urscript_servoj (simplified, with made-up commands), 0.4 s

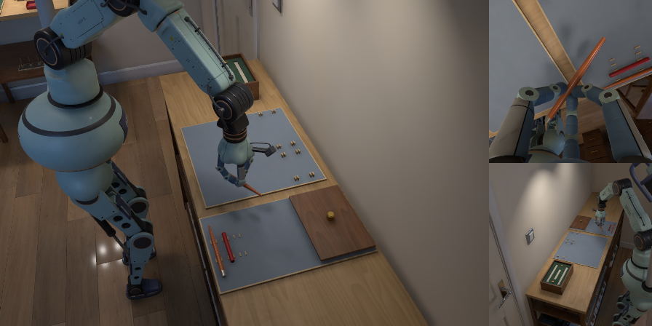R joints 49 47 83 4 47 97, 377 -448 118, 0 0 -100, -86 -52 0, 7, tips 0 -15 146, 7 7 143, -7 7 143. Torso joints 319. Base. Camera 178 -1275 952, 19 71 -67, 96 -28 -3
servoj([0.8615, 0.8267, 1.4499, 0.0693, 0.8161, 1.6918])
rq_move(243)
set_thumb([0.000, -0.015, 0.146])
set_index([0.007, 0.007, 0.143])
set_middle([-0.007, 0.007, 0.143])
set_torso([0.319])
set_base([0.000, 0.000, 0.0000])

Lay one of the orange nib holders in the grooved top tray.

servoj([0.7425, 0.7388, 1.6238, 0.0746, 0.7259, 1.4887])
rq_move(255)
set_thumb([0.000, -0.007, 0.142])
set_index([0.002, 0.001, 0.140])
set_middle([-0.003, 0.001, 0.139])
